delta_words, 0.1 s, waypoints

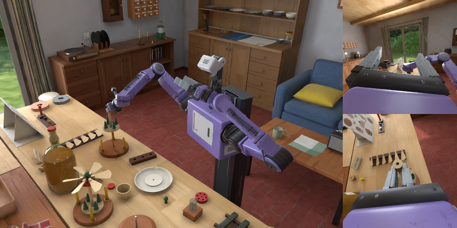R -391 812 1594, -53 61 59, 74 0 67, 16. L 43 484 1246, -81 -34 47, 40 27 88, 94. Base. Camera 1852, 0 47 88, 100 1 0

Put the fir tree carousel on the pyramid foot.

R right 2 down 91 near 1 tipaway 0 close 8 L right 0 tipaway 0 B500500500
